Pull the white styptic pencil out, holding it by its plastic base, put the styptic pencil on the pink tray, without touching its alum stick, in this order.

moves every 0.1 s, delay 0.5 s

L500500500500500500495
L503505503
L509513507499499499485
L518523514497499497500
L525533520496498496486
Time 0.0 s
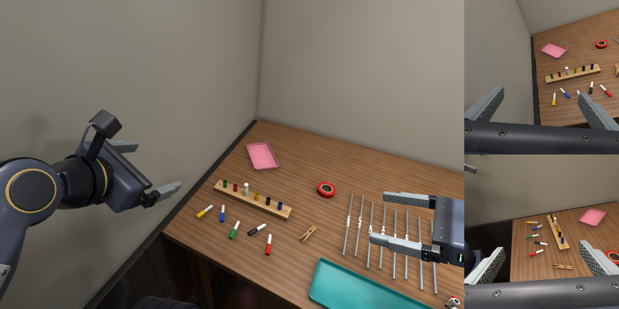C540 R569597322425538555559501580110e585540226 L462578336533554577575534444110e437569217

L529539524496498495500
L530542525496498495488
L531541526496498495500
L530541526496497495487
L530541526496497495500
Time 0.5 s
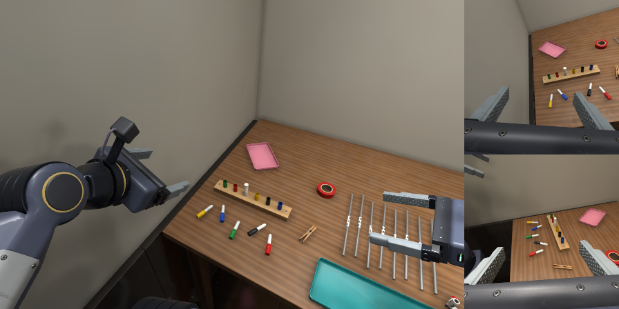C540 R569597322425538555560501580110e585540226 L468586342534556576577529444085e438564221

L529541526496498495485
L529539526496498496500
R499499499 L529540527496498495494
L529539528496498495500
L528539529496498495500
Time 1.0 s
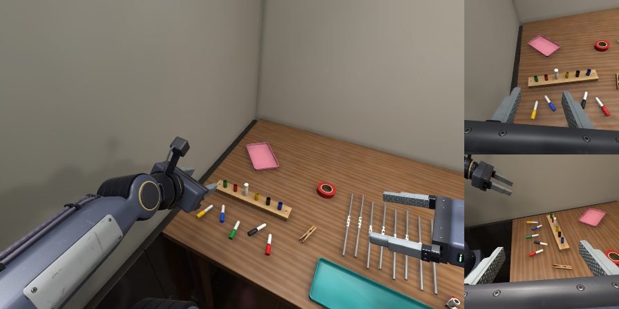C540 R569597322426538555560501580110e585540226 L482605354535558573582519445060e440550236

L526536528496497495500
L523531525496498496500
L518523521497498497500
L512516516499499497500e503510537
L506509509e500508522
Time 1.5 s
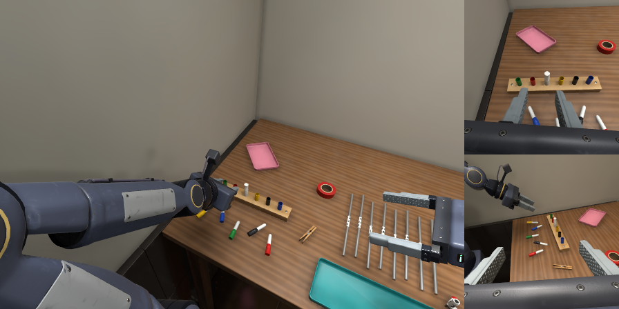C540 R569597322426538555560501580110e585540225 L498628369538562569585507447040e445537282

L502504503e499504510
L502500500500500500500
hold
hold
L499499499
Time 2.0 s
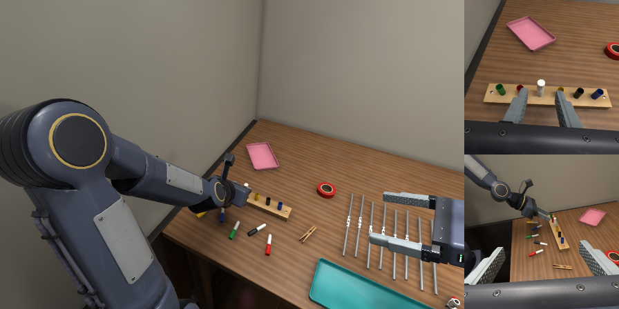C540 R569597322426538555560501580110e585540225 L506640379539563567586500450040e448541306

hold
L500500500500500500496
L502506506
L505511511500500500492
L506513512
L505510510500500500494
L503506507
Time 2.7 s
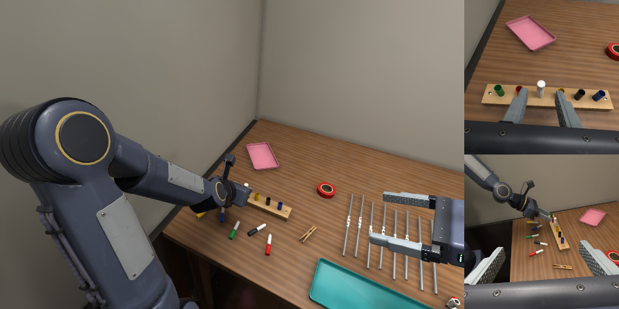C540 R569597322425538555559501580110e585540225 L506640379539563567586500450040e448542307

L502503504
L501501501
hold
hold
L500499499500500500474
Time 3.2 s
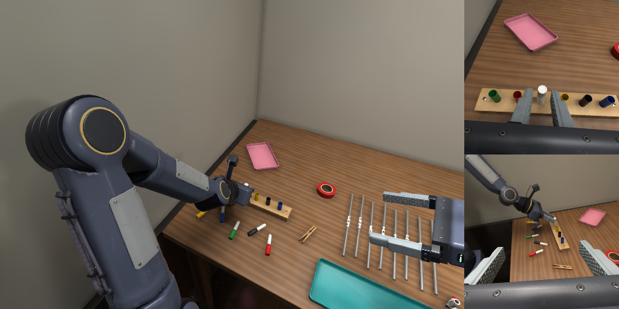C540 R569597322425538555560501580110e585540225 L509645384539563567586500450026e449545315

hold
hold
hold
hold
hold
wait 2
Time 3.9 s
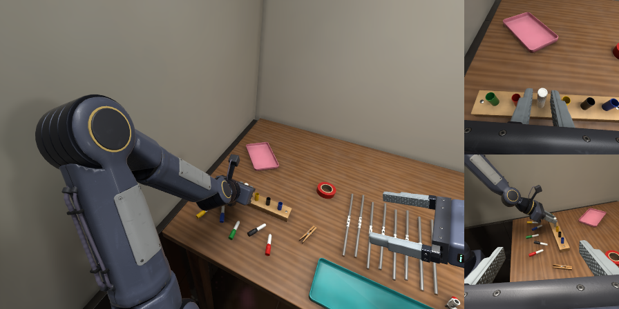C540 R569597322425538555559501580110e585540225 L509646385539563567586500450019e450546317

hold
hold
L499499499
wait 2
L499494499
L499489499
L499480498
L499473498
L499472499
L500473500
L500482500
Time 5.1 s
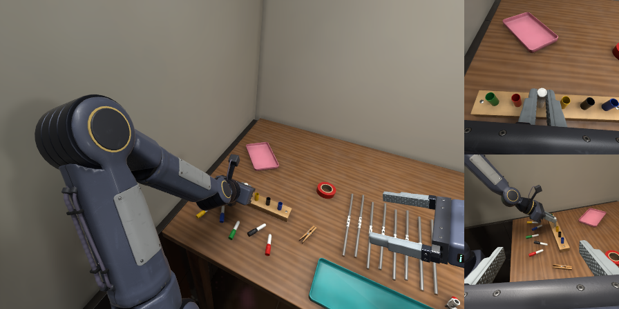C540 R569597322425538555559501580110e585540225 L509646385539563567586500450012e450546316

L500492499
hold
L500499499
hold
hold
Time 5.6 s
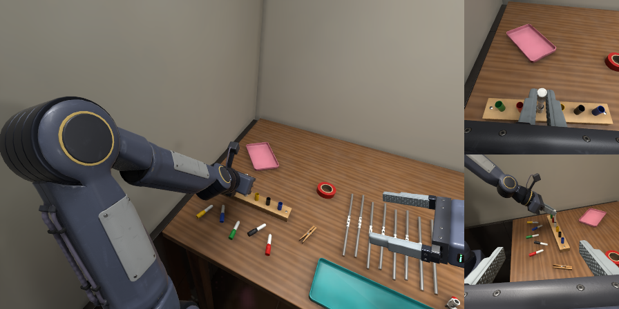C540 R569597322425538555559501580110e585540225 L509634385539563567586500450012e449541305

L501498501503501504500
L502497504505503508500
L503497507507505513500
L503496510507505516500
L505496511508506518500
L505497512507506518500
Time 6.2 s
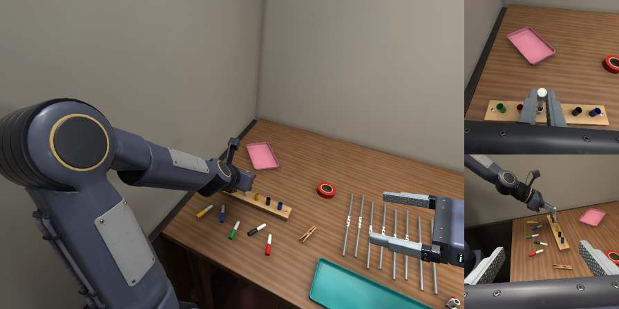C540 R569597322425538555559501580110e585540225 L509632385538563568586502449012e450540304

L505497513507506518500
L506497514506506519500
L506498515505506519500
L507499515504506519500
L507499516503506520500
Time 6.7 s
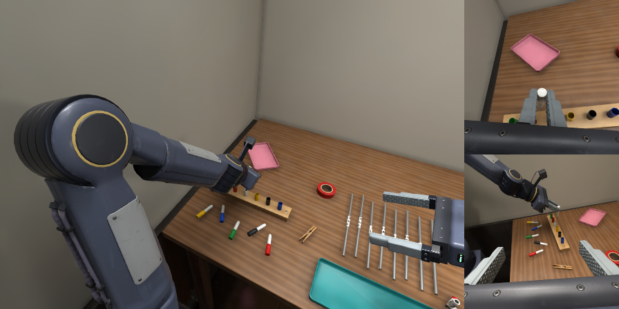C540 R569597322425538555560501580110e585540225 L511631391528563572576531443012e456540307

L508499517503507520500
L507500517502507519500
L507502517501507519500
L507502518500507519500
L508502518499507519500
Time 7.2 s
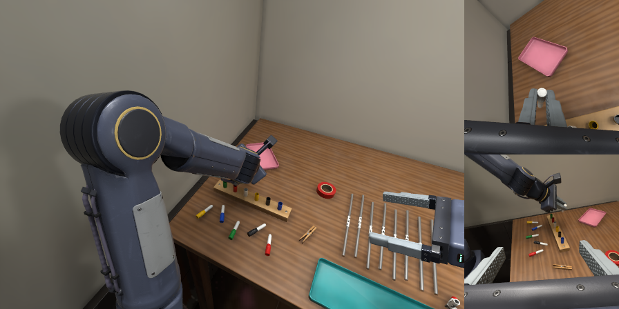C540 R569597322425538555560501580110e585540225 L515630399514565575555558440012e465541312

L507502518499507519500
L507503518498507519500
L508505518497507519500
L508505518496508518500
L507506518495508518500
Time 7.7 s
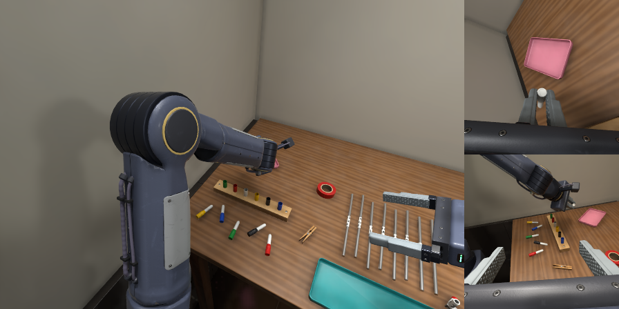C540 R569597322426538555560501580110e585540225 L518631407502566575528572436012e473544318

L506506518495508518500
L508508517494508517500
L507509517493508517500
L507509516493509517500
L506510515492509517500
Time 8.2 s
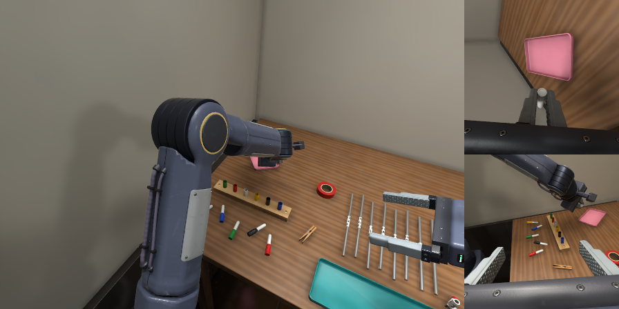C540 R569597322426538555560501580110e585540225 L523634418488569571492571430012e484552328

L506511514491509516500
L506512513491509515500
L505513513490510514500
L505513512490510514500
L504514510489510513500
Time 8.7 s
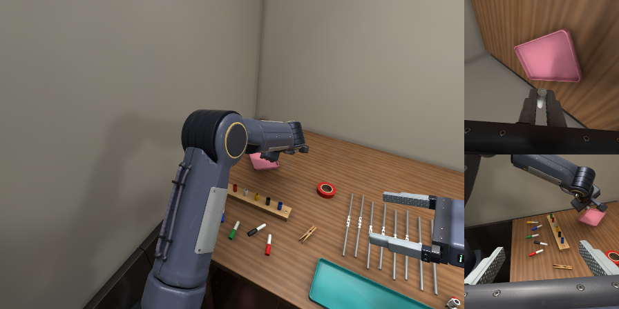C540 R569597322426538555560501580110e585540225 L526638426478572566464556426012e490560335

L504516508488510513500
L503517507488510512500
L502518505488511511500
L500515503490509509500
L500511502492507506500
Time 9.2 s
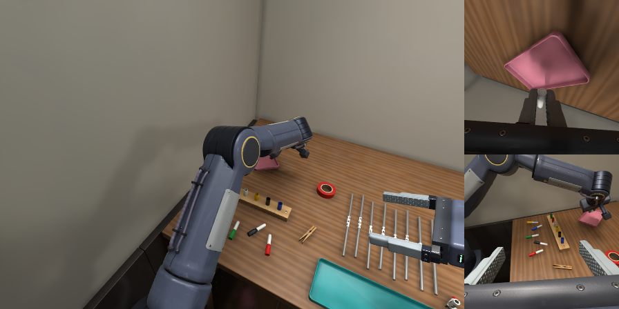C540 R568597322426538555560501580110e585540225 L529645433468576557440530426012e497573343

L501505500496503503500
hold
hold
L499499499500500500500
hold
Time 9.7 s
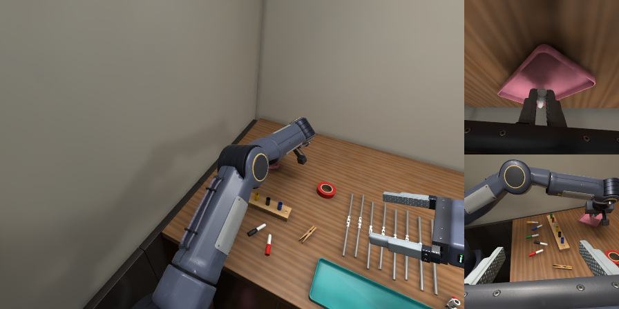C540 R568597322425538555560501580110e585540224 L530654436462580547425503434012e504589348

hold
hold
L499501499
L499504499
L499505499
L500505499
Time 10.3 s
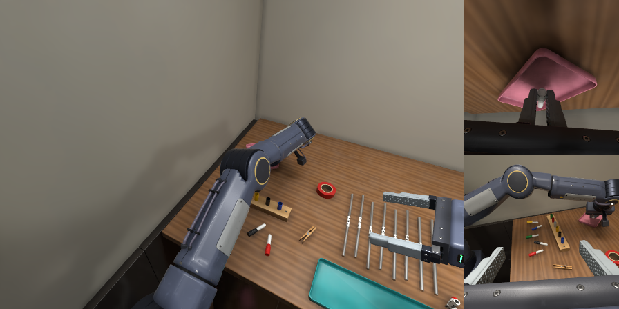C540 R568597322425538555559501580110e585540225 L530655436462581545424500435012e505592349

L500504499
L499504499
L499503499
L499503499
L500502499
L500503499
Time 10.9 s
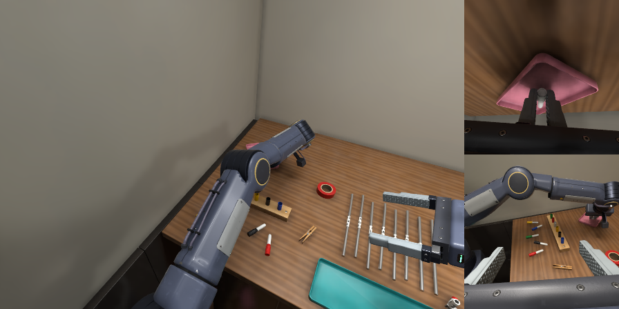C540 R568597322425538555559501580110e585540225 L530657436462581545424500435012e505593349

L499499499
hold
hold
hold
hold
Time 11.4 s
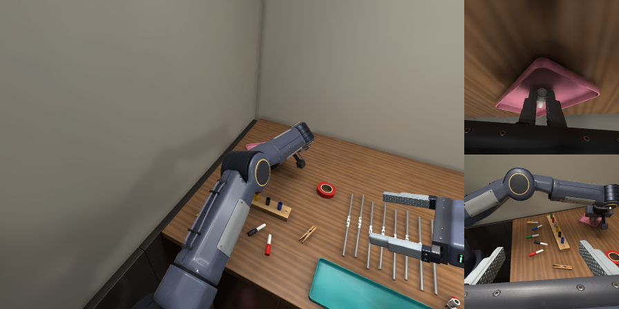C540 R568597322425538555559501580110e585540225 L530659436461580546424500435012e505594350

hold
L500499499500500500520
hold
hold
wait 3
L500496497500500500508
